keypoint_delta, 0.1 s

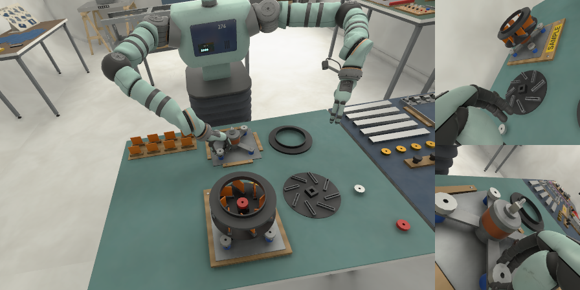R -52 600 624, -1 100 0, 96 1 27, 21, tips 14 22 104, 21 55 105, 5 56 105. L 341 471 619, 0 100 0, 39 0 92, 48, tips 12 -9 104, 20 -69 105, 5 -69 106. Base. Camera 644, -7 67 74, 99 10 0

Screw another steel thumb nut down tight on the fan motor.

R502501501515500516487499486t501519494i498490497m500490496 L500500500501500504498500495t500500500i500500500m500500500 B500500500
